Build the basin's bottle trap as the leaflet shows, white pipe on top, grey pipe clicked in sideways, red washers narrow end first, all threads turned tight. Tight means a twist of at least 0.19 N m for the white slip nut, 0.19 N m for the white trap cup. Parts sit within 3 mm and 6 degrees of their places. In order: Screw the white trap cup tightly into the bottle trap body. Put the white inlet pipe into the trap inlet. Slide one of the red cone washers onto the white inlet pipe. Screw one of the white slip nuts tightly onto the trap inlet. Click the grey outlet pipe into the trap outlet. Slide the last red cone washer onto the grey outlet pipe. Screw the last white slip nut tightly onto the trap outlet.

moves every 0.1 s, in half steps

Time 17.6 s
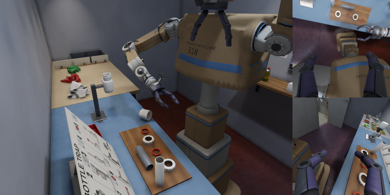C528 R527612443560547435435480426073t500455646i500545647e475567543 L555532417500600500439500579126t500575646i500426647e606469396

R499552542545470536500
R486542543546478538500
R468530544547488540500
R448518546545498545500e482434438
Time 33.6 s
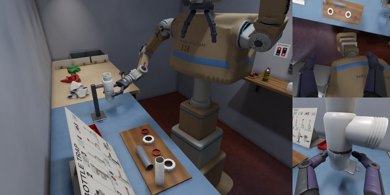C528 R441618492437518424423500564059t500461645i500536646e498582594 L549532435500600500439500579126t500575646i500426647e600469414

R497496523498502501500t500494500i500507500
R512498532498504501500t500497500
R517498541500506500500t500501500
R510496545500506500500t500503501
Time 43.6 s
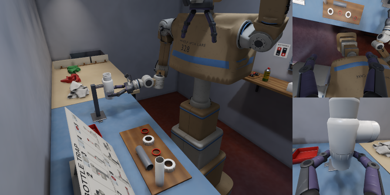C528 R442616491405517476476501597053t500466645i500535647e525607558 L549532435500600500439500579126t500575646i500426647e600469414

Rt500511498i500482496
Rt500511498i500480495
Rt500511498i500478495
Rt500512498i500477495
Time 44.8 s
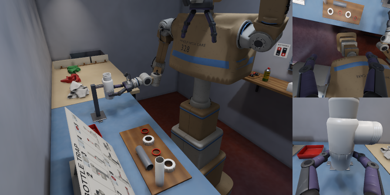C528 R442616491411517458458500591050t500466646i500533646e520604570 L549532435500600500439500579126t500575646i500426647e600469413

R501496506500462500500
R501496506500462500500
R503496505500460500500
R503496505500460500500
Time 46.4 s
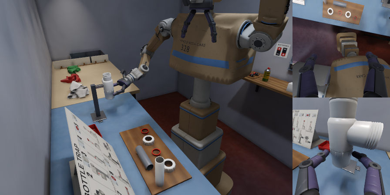C528 R443616493437517425423500564065t500457646i500538645e500583595 L549532435500600500439500579126t500575646i500426647e600469414

R533498536t500496499
R544496544500498500500t500507500i500495501
R560492527497488502500t500512500i500488500
R570486496493476504500t500508500i500492500
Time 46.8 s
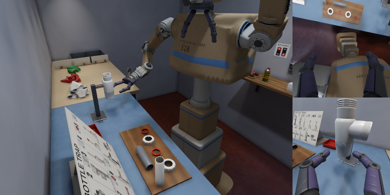C528 R453615499441516421420501560056t500464646i500536646e503578602 L549532435500600500439500579126t500575646i500426647e600469413

R581480457489462504500t500506499i500492499
R589476430487452505500t500504500i500496500
R597472413483444507500t500507499i500490499
R601472411483442510500t500501501i500499501
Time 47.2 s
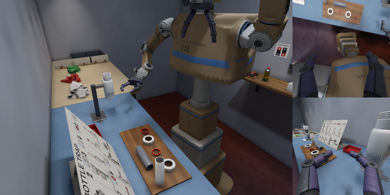C528 R469611487465507407406502535044t500469646i500530646e501578600 L549532435500600500439500579126t500575646i500426647e600469413

R600472421488442512500
R600472430493440516500
R598474445497438523500
R598474454500436528500
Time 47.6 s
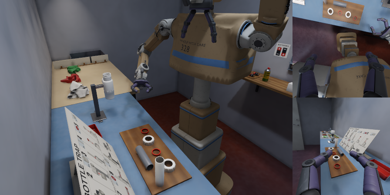C528 R490606473505499400400492496046t500468646i500530647e495581593 L549532435500600500439500579126t500575646i500426647e600469414

R597474460499436531500e441492447
R597474460497438530500e443496434
R591478461498440532500
R582484466501442537500
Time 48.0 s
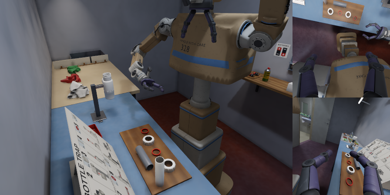C528 R510602465545503411415472456046t500468646i500531647e484580581 L549532435500600500439500579126t500575646i500426647e600469414

R559496477509448543500
R541506487513452550500
R530512492517454553500
R528512493517454553500
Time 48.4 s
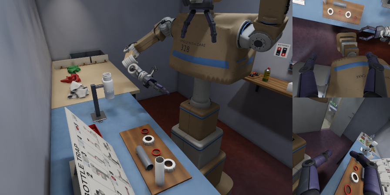C528 R520604462567527431447454429046t500468646i500531647e474575566 L549532435500600500439500579126t500575646i500426647e600469414

R528512493517450553500
R524512493516450551500
R503508494519458552500
R481504495522468557500
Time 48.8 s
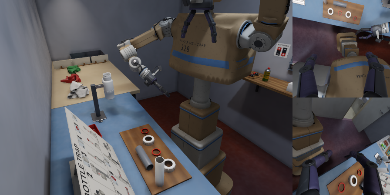C528 R523608461568563462495453412046t500468646i500531647e466564544 L549532435500600500439500579126t500575646i500426647e600469414

R460500495522478561500
R449498495522484561500e496398410
R443496494522486561500e507384413
R443496494522486561500e522374411
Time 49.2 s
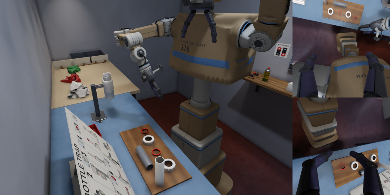C528 R513609461543588479520468408046t500468646i500531647e465544525 L549532435500600500439500579126t500575646i500426647e600469413

R443496494524486560500e540372410
R446498495523488556500e559390410
R454498497520490546500e560416425
R468496498515492533500e550442447
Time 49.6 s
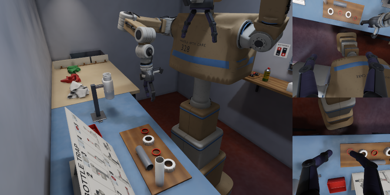C528 R500609460505600498537496407046t500468646i500531647e475522509 L549532434500600500439500579126t500575646i500426647e600469414

R484498500508496518500e531472470
hold
hold
hold
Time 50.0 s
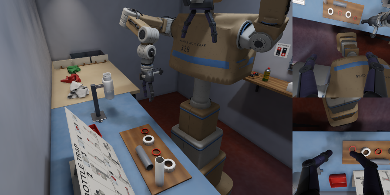C528 R498609460500600500538500408046t500468646i500531647e479518505 L549532435500600500439500579126t500575646i500426647e600469414

R502498503
hold
R502498503
hold
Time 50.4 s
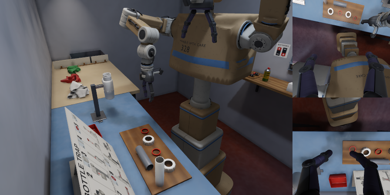C528 R498609460500600500538500407046t500468646i500531647e479518505 L549532435500600500439500579126t500575646i500426647e600469414

R502500503
hold
R502498503
hold
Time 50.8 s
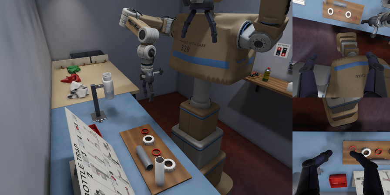C528 R498609460500600500538500407046t500468646i500531647e478519505 L549532435500600500439500579126t500575646i500426647e600469414

B501502500
B505508500
B511516501
B518525502
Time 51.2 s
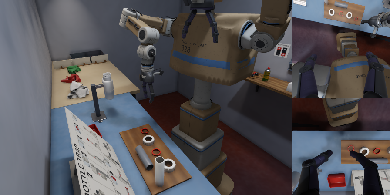C528 R499609456500600499538499408046t500468646i500531647e479519502 L549532431500600500439500579126t500575646i500426647e600469410

B523534502
B528542502
B532548503
B536553504
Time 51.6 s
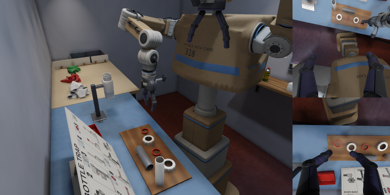C528 R500609433500600500539500408046t500468646i500531647e480519481 L551532408500600500438500579126t500575646i500426647e602469391

B539557504
B540558504
B541560504
B541560504
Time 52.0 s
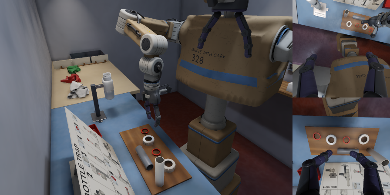C528 R503609403500600500540500408046t500468646i500531647e482519452 L554532379500600500438500578126t500575646i500426647e605469363

B539558503
B536554503
B533549503
B529542503
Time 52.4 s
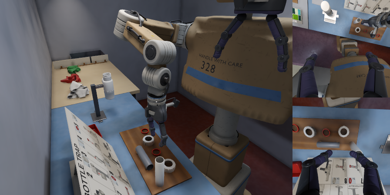C528 R506609376500600500541500409046t500468646i500531647e484519424 L557532352500600501437500578126t500575646i500426647e608469336

B524535502
B519528502
B513519501
B507510501
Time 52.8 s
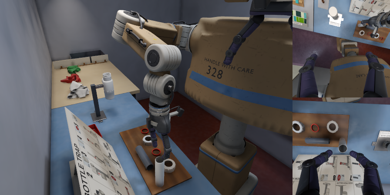C528 R507609363500600500541500409046t500468646i500531647e485519409 L558532339500600500436500577126t500575646i500426647e609469322

hold
hold
hold
hold
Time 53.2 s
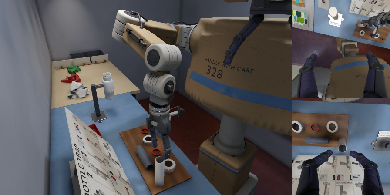C528 R507609364500600500541500409046t500468646i500531647e485519408 L558532340500600500437500577126t500575646i500426647e610469320

hold
hold
hold
hold
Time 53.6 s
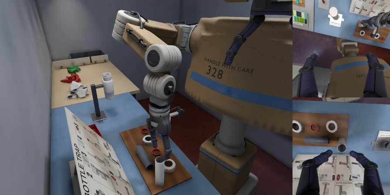C528 R507609363500600500541500409046t500468646i500531647e485519408 L558532339500600500436500577126t500575646i500426647e610469320

L502498503
hold
hold
hold
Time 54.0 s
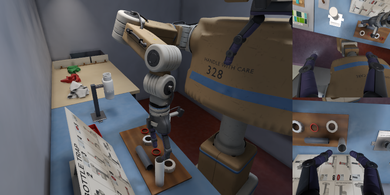C528 R507609363500600500541500409046t500468646i500531647e485519408 L558532339500600500436500577126t500575646i500426647e610469320

hold
R503510501
R502524499
R501538497
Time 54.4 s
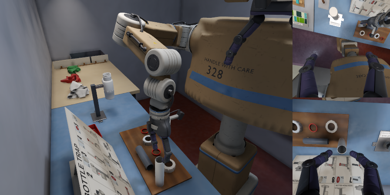C528 R507613363500600500541500409046t500468646i500531647e485520407 L558532339500600500436500577126t500575646i500426647e610469320

R501544497
R502544499
R501538502
R501524502
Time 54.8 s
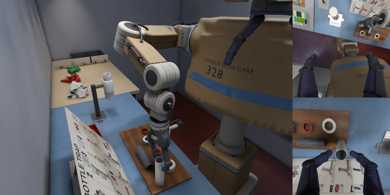C528 R507621362500600500541500409046t500468646i500531647e485527405 L558532339500600500436500577126t500575646i500426647e610469320

R502514503t500507500i500494500
Rt500513500i500488500
R501500502t500513500i500488500
Rt500504499i500494499
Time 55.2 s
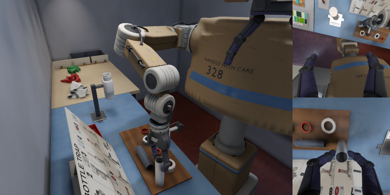C528 R507623362500600500541500409028t500478647i500523648e485528405 L558532339500600500436500577126t500575646i500426647e610469320

R501500502t500511495i500483493
Rt500521490i500469485
Rt500527487i500463480
Ri500464481
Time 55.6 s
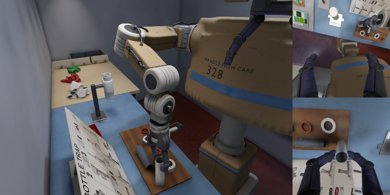C528 R507623362500600500541500409025t500480645i500521646e485528405 L558532339500600500436500577126t500575646i500426647e610469320

Rt500521492i500470487
Rt500514495i500479492
Rt500511497i500482494
Rt500512496
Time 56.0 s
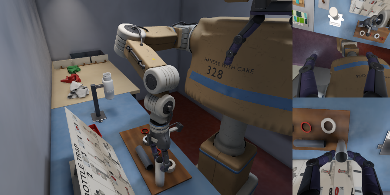C528 R507623362500600500541500409026t500479646i500521646e485528405 L558532339500600500436500577126t500575646i500426647e610469320

hold
R501496502
hold
hold
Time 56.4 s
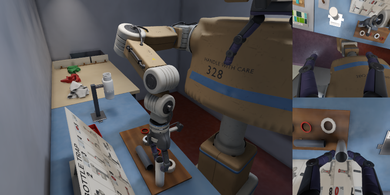C528 R507623362500600500541500409026t500479646i500521646e485528405 L558532339500600500436500577126t500575646i500426647e610469320

R501496502
hold
hold
R501486502
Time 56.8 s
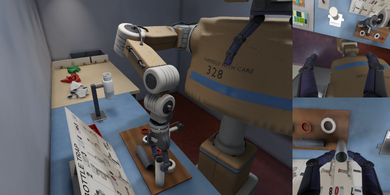C528 R507623362500600500541500409026t500479646i500521646e485528405 L558532339500600500436500577126t500575646i500426647e610469320

R501472502
R501450502
R502436503
R501436502e506454506
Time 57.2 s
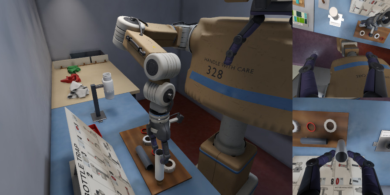C528 R506613362500600500541500409026t500479646i500521646e485523406 L558532339500600500436500577126t500575646i500426647e610469320

R503450501t500514495i500480493e509456504
R501470502t500513496i500482494
R502488503
hold
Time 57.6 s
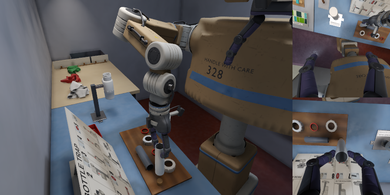C528 R506608362500600500541500409026t500479646i500521646e486517407 L558532339500600500436500577126t500575646i500426647e610469320

hold
hold
B499497500
B496491500
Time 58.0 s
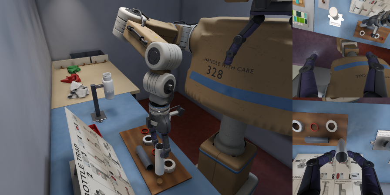C528 R506608362500600500541500409026t500479646i500521646e486517408 L558532339500600500436500577126t500575646i500426647e609469321

B493483500
B491476500
B488470500
B486464500
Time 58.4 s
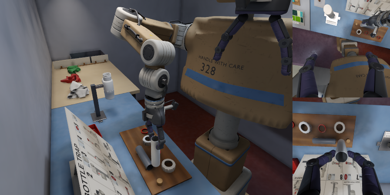C528 R503608374500600500541500409026t500479646i500521646e483517417 L554532351500600500436500577126t500575646i500426647e606469330

B483458500
B481453500
B480449500
B478444500
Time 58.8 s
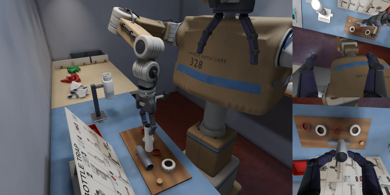C528 R497608394500600500541500409026t500479646i500521646e477517436 L548532371500600500436500577126t500575646i500426647e600469349

B477443501
B476441501
B476439500
B476439500
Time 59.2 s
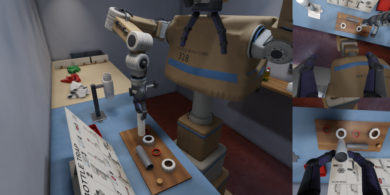C528 R489608419500600500541500409026t500479646i500521646e469517460 L540532396500600500436500577126t500575646i500426647e593469373

B476438500
B476441500
B477443500
B479447500
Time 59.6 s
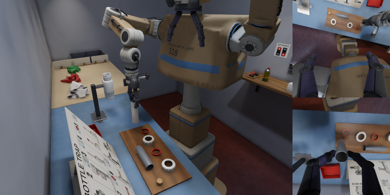C528 R480608444500600500541500409026t500479646i500521646e461517485 L532532421500600500436500577126t500575646i500426647e585469398

R504498495501502502500 B480449500
B482456500
B484461500
R504496500 B487466500
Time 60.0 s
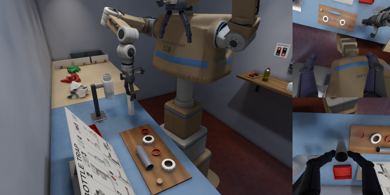C528 R474608462500600500540500409026t500479646i500521646e455517504 L526532439500600500436500577126t500575646i500426647e578469418

B490472500
B492479500
B494486500
hold
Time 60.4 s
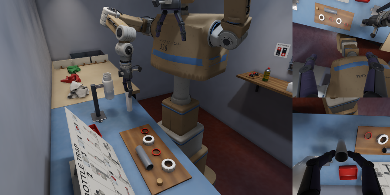C528 R472608469500600500540500409026t500479646i500521646e452517513 L523532447500600500436500577126t500575646i500426647e575469427

hold
hold
hold
hold
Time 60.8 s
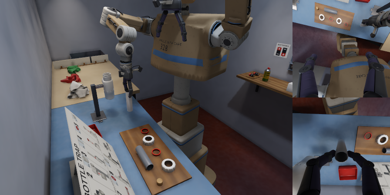C528 R472608469500600500541500409026t500479646i500521646e452517514 L524532446500600500436500577126t500575646i500426647e575469428

hold
R492476507
R480450509e498460520
R464412514e499428538
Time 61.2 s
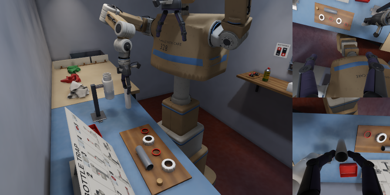C528 R469602470500600500541500409026t500479646i500521646e451513516 L524532447500600500436500577126t500575646i500426647e575469428

R452386521e503414549
R449374523t500514495i500480493e513410555
R449378523t500516493i500476490e521420548
R450384522t500519492i500472488e531426542
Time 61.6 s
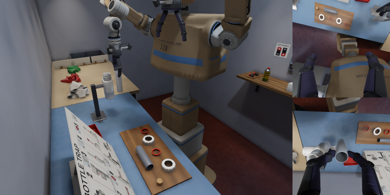C528 R459577474500600500541500409026t500479646i500521646e453496527 L524532447500600500436500577126t500575646i500426647e575469428

R448388521t500521491i500469486e537432536
R443406522t500523490i500465483e533450525
R440426524t500526488i500462480e524470514
R448448521e517482506
